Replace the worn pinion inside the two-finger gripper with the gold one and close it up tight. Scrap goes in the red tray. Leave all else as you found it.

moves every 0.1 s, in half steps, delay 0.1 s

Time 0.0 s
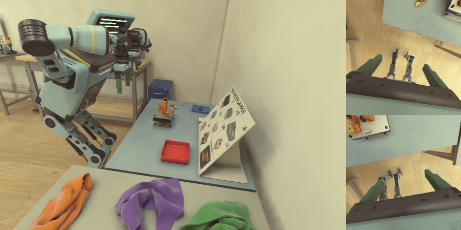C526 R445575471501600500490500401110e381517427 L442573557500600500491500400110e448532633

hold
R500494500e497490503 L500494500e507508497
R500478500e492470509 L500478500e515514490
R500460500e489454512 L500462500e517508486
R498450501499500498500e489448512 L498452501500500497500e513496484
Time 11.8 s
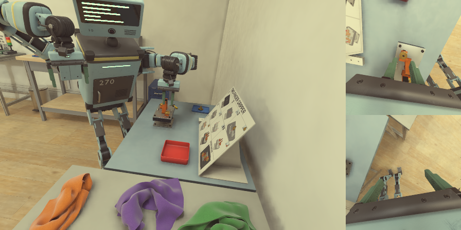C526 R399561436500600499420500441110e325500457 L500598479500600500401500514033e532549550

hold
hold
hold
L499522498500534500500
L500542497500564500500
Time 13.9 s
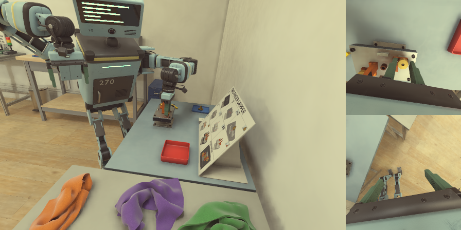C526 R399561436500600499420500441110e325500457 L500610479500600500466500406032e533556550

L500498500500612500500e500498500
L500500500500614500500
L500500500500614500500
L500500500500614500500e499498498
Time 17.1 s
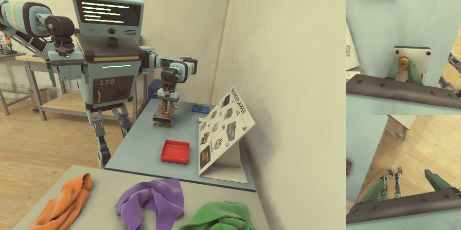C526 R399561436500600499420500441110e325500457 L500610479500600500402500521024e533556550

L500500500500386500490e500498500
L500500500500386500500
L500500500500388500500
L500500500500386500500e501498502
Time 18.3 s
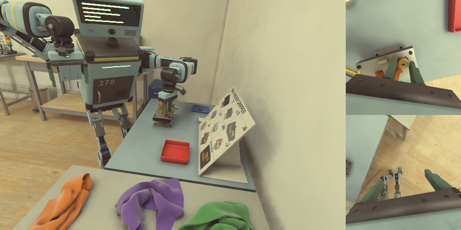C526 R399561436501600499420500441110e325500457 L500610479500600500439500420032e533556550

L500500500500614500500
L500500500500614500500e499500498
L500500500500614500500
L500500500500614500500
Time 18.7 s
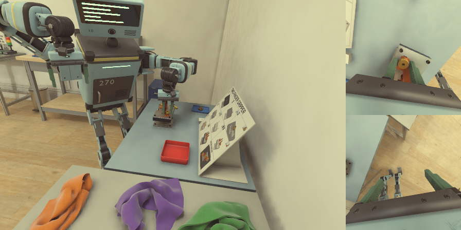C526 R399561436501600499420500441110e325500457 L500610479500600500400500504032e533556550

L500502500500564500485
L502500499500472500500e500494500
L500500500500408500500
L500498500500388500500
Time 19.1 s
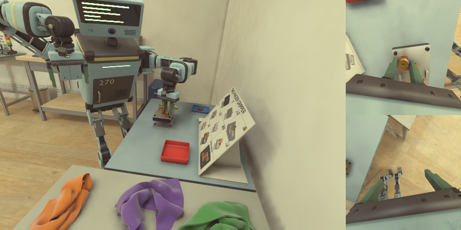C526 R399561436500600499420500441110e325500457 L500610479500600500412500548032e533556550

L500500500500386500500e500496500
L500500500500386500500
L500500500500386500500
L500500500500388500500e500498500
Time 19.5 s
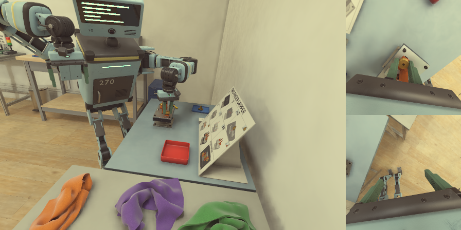C526 R399561436501600499420500441110e325500457 L500610479500600500409500458025e533555550

L500500500500388500490
L500500500500392500500
L500500500500408500500e500498500
L500500500498446501500
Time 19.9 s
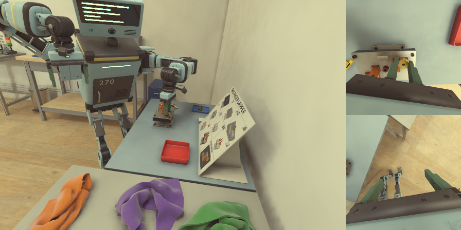C526 R399561436501600499420500441110e325500457 L500610479500600500470500405025e533556550

hold
L500500500500498500500
hold
L500500500500510500510
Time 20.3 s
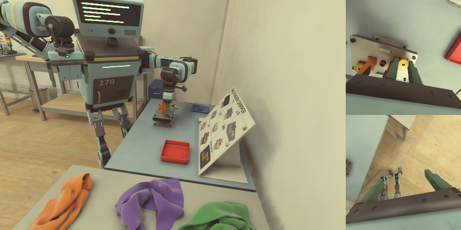C526 R399561436501600499420500441110e325500457 L500610479500600500494500400025e533555550

L500500500500552500507
L500500500500594500500
L500500500500614500500e500498500
L500500500500616500500
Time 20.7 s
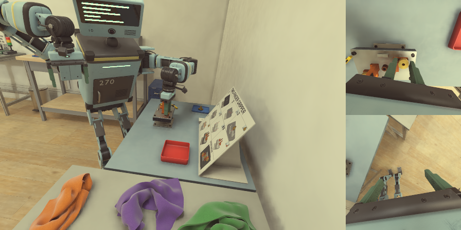C526 R399561436501600499420500441110e325500457 L500610479500600500458500409032e533556550

L500500500500614500500
L501500502500614500500e500498500
L500500500500614500500
L500500500499616498500
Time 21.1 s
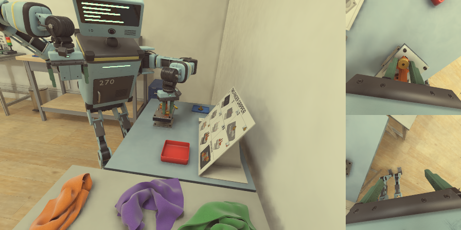C526 R399561436501600499420500441110e325500457 L500610479500600500404500473032e533556550

L500500500499616498500e500500500
L500500500500594500485
L500500500500512500500
L500500500500428500500e500498500
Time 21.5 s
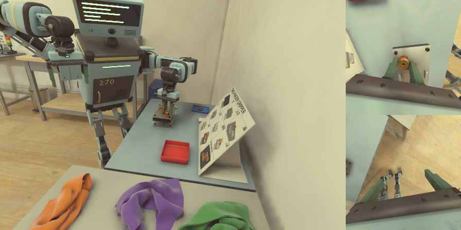C526 R399561436501600499420500441110e325500457 L500610479500600500414500551028e533556550

L500500500500392500500
L500500500500386500500
L500500500501386502500e500496500
L500500500501386502500
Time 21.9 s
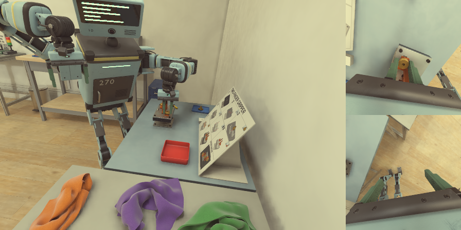C526 R399561436501600499420500441110e325500457 L500610479500600500401500487026e533556550

L500500500500386500500
L500500500500386500500e500498500
L500500500500386500500
L500500500500388500510
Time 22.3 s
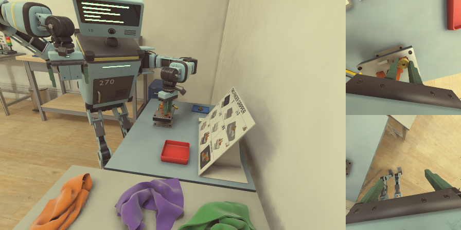C526 R399561436501600499420500441110e325500457 L500610479500600500445500417026e533555550

L500500500500446500506
L500500500500538500500e500496500
L500500500500596500500
L500500500500612500500
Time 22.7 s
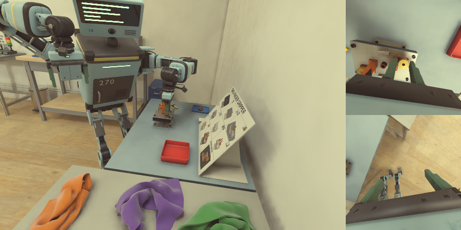C526 R399561436501600499420500441110e325500457 L500610479500600500474500403032e533555550

L500500500500614500500e500500500
L500500500500614500500
L500500500500614500500
L500500500500612500500e500498500
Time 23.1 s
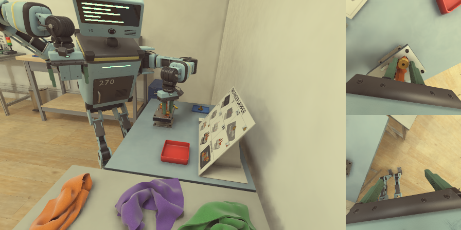C526 R399561436501600499420500441110e325500457 L500610479500600500411500455032e533556550

L500500500500614500500
L500500500500614500500
L500502500500592500485e500498500
L502500499500508500500
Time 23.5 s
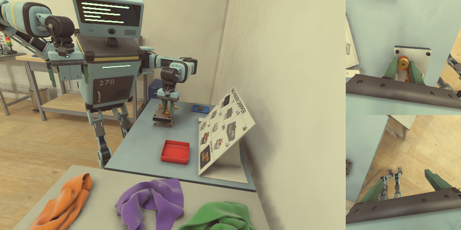C526 R399561436501600499420500441110e325500457 L500610479500600500408500538032e533556550

L500498500500428500500
L500500500500392500500
L500500500500386500500e500496500
L500500500500386500500
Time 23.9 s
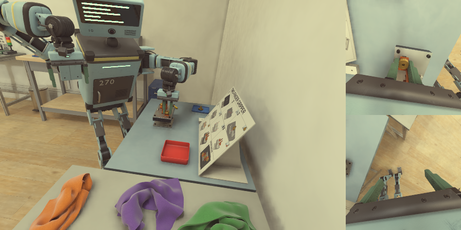C526 R399561436501600499420500441110e325500457 L500610479500600500400500508024e533556550

L500500500500388500490
L500500500500388500500e500498500
L500500500500386500500
L500500500500386500500
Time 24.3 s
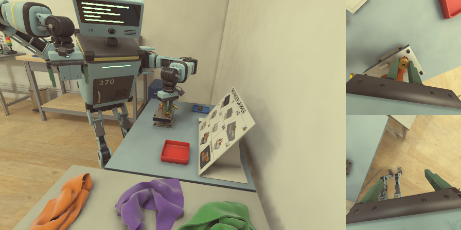C526 R399561436501600499420500441110e325500457 L500610479500600500428500430024e533555550

L500500500500388500510e500496500
L500500500498444501508
L500500500500536500500
L500500500500596500500
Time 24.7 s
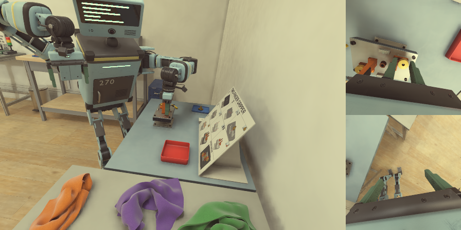C526 R399561436501600499420500441110e325500457 L500610479500600500488500401032e533555550

L500500500500612500500e500500500
L500500500500612500500
L500498500500614500500
L500500500500614500500e500498500
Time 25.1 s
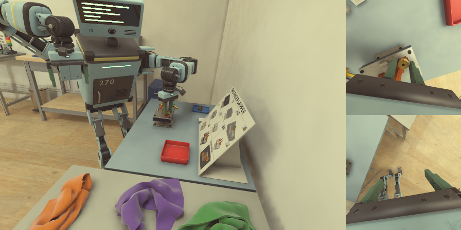C526 R399561436501600499420500441110e325500457 L500610479500600500423500437032e533555550

L500500500500614500500
L500500500499614498500
L500500500499614498500e500500500
L500500500500592500485
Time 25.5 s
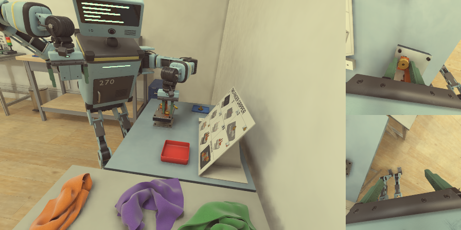C526 R399561436501600499420500441110e325500457 L500610479500600500402500518032e533556550

L500500500500510500500
L500500500500428500500
L500500500500392500500e500494500
L500500500500386500500
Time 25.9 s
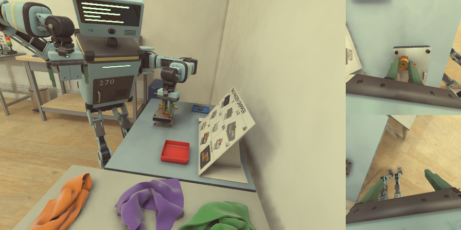C526 R399561436501600499420500441110e325500457 L500610479500600500404500529026e533556550

L500500500500386500500
L500500500501386502500e500498500
L500500500501386502500
L500500500500386500500
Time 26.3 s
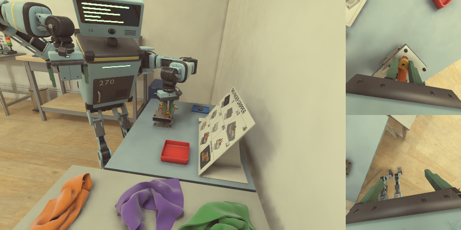C526 R399561436501600499420500441110e325500457 L500609479500600500415500447026e533555550

L500500500500386500500e500498500
L500500500500388500510
L500500500500446500506
L500500500500536500500
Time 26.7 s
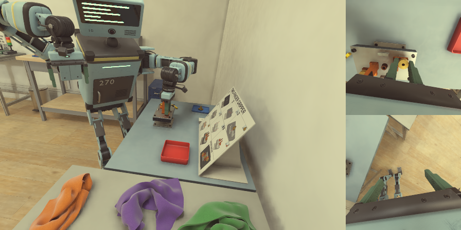C526 R399561436501600499420500441110e325500457 L500609479500600500484500401033e533555550

L500500500500594500500e500498500
L500500500500614500500
L500500500500614500500
L500500500500614500500e500500500
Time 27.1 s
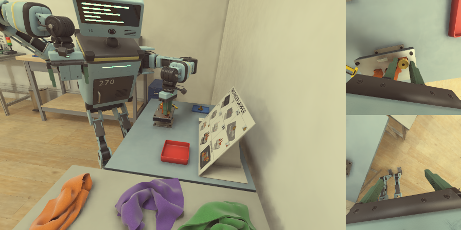C526 R399561436501600499420500441110e325500457 L500609479500600500438500422032e533555550

L500500500500612500500
L500500500500612500500e500498500
L500502500500612500500
L500500500500612500500
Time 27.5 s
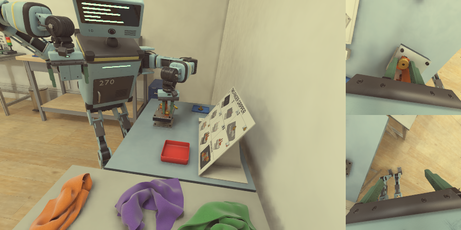C526 R399561436501600499420500441110e325500457 L500609479500600500401500486032e533556550

L500500500500594500485e499498498
L500500500500512500500
L500500500500428500500
L500500500500392500500e500498500
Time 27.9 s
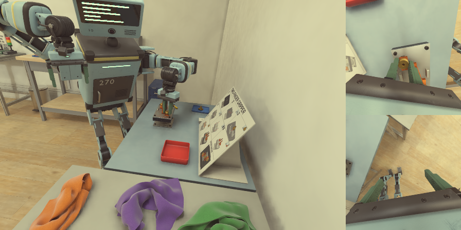C526 R399561436501600499420500441110e325500457 L500609479500600500415500552026e533555550

L500500500500386500500
L500500500500386500500
L500500500500386500500e500498500
L500500500500386500500
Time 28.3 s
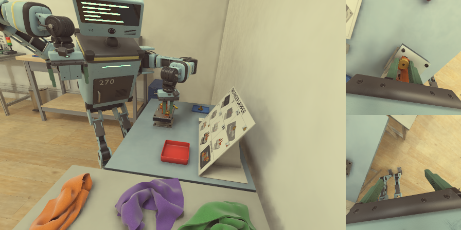C526 R399561436501600499420500441110e325500457 L500610479500600500406500466025e533556550

L500500500500386500500
L500500500498390501500e501496502
L500500500498398501500
L500500500500430500500
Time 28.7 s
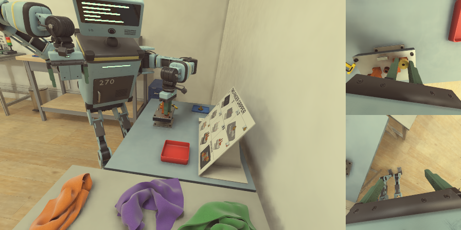C526 R399561436500600499420500441110e325500457 L500609479500600500454500411025e533555550

L500500500500470500500
hold
hold
L500500500500548500510
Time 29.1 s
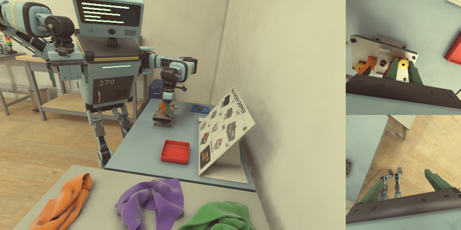C526 R399561436501600499420500441110e325500457 L500609479500600500494500400025e533555550

L500500500500596500507e500498500
L500500500500614500500
L500500500500614500500
L500500500500616500500e499500498
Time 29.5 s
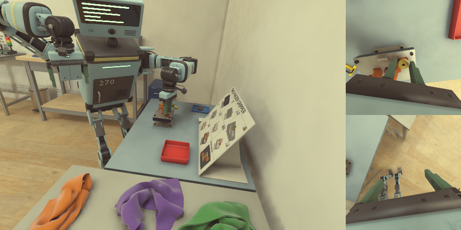C526 R399561436501600499420500441110e325500457 L500609479500600500441500419032e533555550

L500500500500616500500
L500500500500616500500
L500502500500614500500e500500500
L500500500500616500500
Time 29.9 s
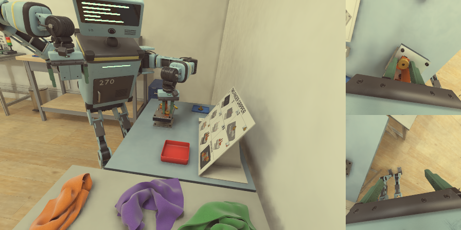C526 R399561436501600499420500441110e325500457 L500610479500600500400500493032e533556550

L500500500500600500485
L500500500500520500500
L500500500500434500500e500494500
L500500500500394500500
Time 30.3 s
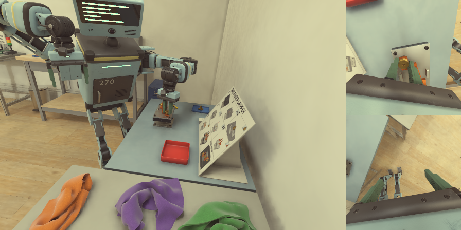C526 R399561436501600499420500441110e325500457 L500610479500600500412500548025e533556550

L500500500500388500500
L500500500500386500490e500498500
L500500500500386500500
L500500500500386500500
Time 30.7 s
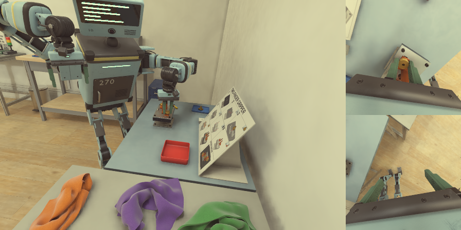C526 R399561436501600499420500441110e325500457 L500610479500600500405500468025e533555550

L500500500500388500500e500496500
L500500500500388500500
L500500500500386500500
L500500500500438500510
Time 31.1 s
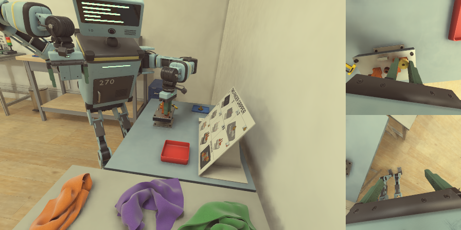C526 R399561436501600499420500441110e325500457 L500609479500600500452500412025e533555550

L500500500500528500507e500496500
L500500500500592500500
L500500500500612500500
L500500500500612500500e500500500
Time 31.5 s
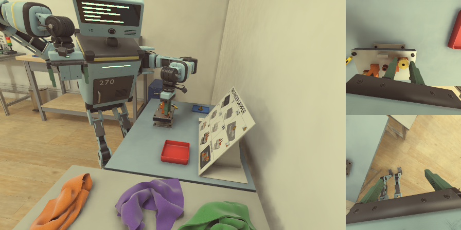C526 R399561436501600499420500441110e325500457 L500609479500600500457500410032e533555550

L500500500500614500500
L500500500500614500500
L500500500500612500500e500498500
L500500500502614499500
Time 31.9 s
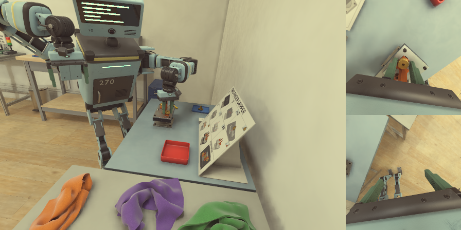C526 R399561436501600499420500441110e325500457 L500610479500600500404500473032e533556550

L500500500502614499500
L500500500500598500485
L500500500500518500500e500496500
L501500502500434500500
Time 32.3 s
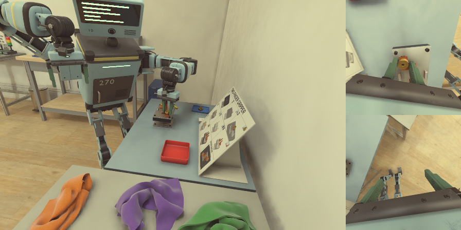C526 R399561436501600499420500441110e325500457 L500609479500600500414500551031e533556550

L500500500500394500500
L500500500500386500500e500494500
L500500500500384500500
L500500500500384500500
